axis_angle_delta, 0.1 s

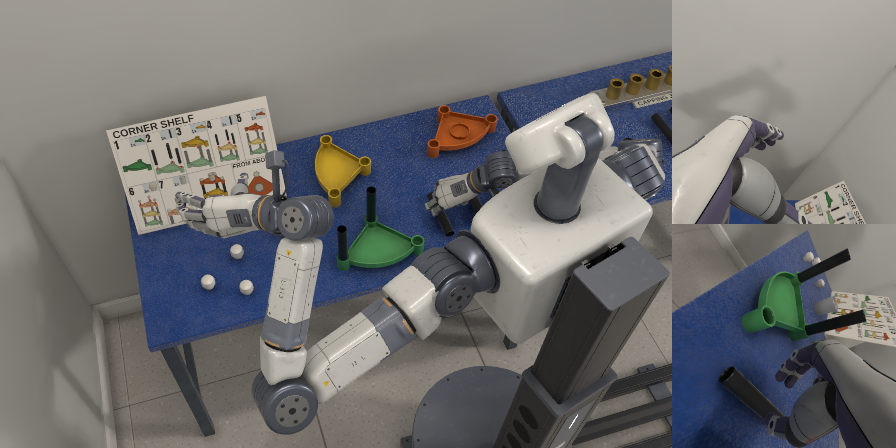R 450 -106 67, 38 -9 -92, 25 97 0, 38, tips 15 21 124, 23 73 126, 7 73 126, -10 40 66, -22 39 60. L 394 500 617, 89 -9 -45, -11 -99 -3, 96, tips 15 12 123, 21 -106 124, 4 -106 125, -13 -107 122, -28 -104 102. Base. Camera -434 703 1632, 51 -28 -81, -52 -86 -3

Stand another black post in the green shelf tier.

right position: 0.0 0.0 -0.4; rotation: -0.51 -0.36 0.78 0.3; gripper: 3.8; thumb: 0.0 0.0 0.0; middle: 0.0 0.1 0.0; ring: 0.0 0.0 0.0; little: 0.0 0.0 0.0
left position: 0.0 0.0 0.0
